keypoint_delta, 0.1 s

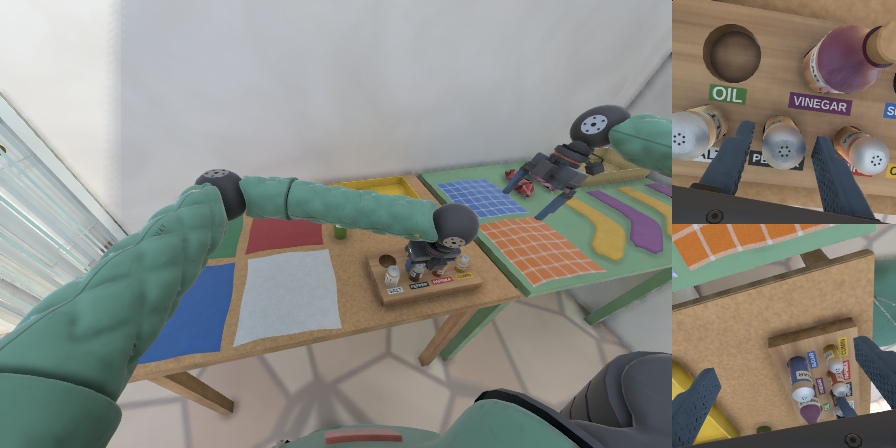R 518 378 500, -29 96 -4, 15 0 -99, 110. L 226 505 379, -3 97 25, 99 0 12, 48. Base. Head -12 42. Camera 591, 0 68 74, 100 1 0

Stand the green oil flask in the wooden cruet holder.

R500500500 L500460498500501500500501500 B500500500
